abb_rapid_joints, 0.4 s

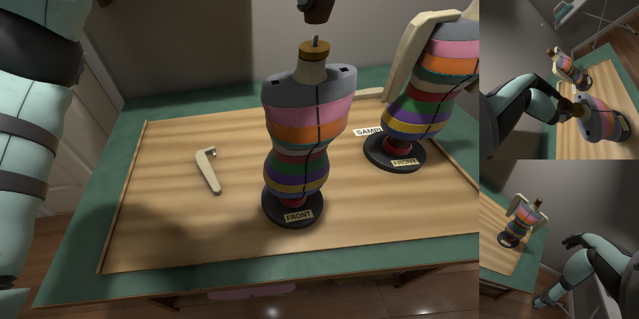R joints 112 117 -40 111 143 -109 62, 422 -373 407, 17 2 -98, 98 8 17, 81, tips 13 -20 98, 18 98 99, 3 99 100. L joints 119 47 -35 95 135 -129 83, 497 34 385, -1 0 -100, -76 64 0, 13, tips 13 -21 104, 12 -56 105, 5 -38 53. Torso joints 109. Base. Head 18 31. Camera 245 27 442, 60 27 -75, 29 -95 -10
T_ROB_R: MoveAbsJ [111.9,116.6,-40.0,110.6,142.9,-108.6,62.0], vmax, fine, tool0;
T_ROB_R: g_MoveTo 80.6;
T_ROB_R: Set_thumb [12.8,-19.9,98.3];
T_ROB_R: Set_index [17.9,98.4,98.8];
T_ROB_R: Set_middle [2.9,98.8,100.0];
T_ROB_L: MoveAbsJ [118.9,47.0,-35.3,94.6,134.6,-129.2,82.9], vmax, fine, tool0;
T_ROB_L: g_MoveTo 13.1;
T_ROB_L: Set_thumb [12.9,-21.2,104.3];
T_ROB_L: Set_index [12.3,-56.4,105.2];
T_ROB_L: Set_middle [5.1,-37.5,52.5];
Set_torso [108.9];
Set_base [0.0,0.0,0.0];
Set_head [18.1,31.5];

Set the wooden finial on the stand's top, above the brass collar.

T_ROB_R: Set_thumb [12.8,-20.0,98.3];
T_ROB_R: Set_index [17.9,98.6,98.5];
T_ROB_R: Set_middle [3.0,98.8,100.0];
T_ROB_L: MoveAbsJ [118.8,46.9,-35.3,94.3,134.3,-129.1,82.6], vmax, fine, tool0;
T_ROB_L: g_MoveTo 0.0;
T_ROB_L: Set_thumb [13.7,-32.8,101.4];
T_ROB_L: Set_index [14.3,-44.4,102.2];
T_ROB_L: Set_middle [5.1,-37.0,53.2];
Set_base [0.1,0.1,0.0];
Set_head [18.0,31.5];
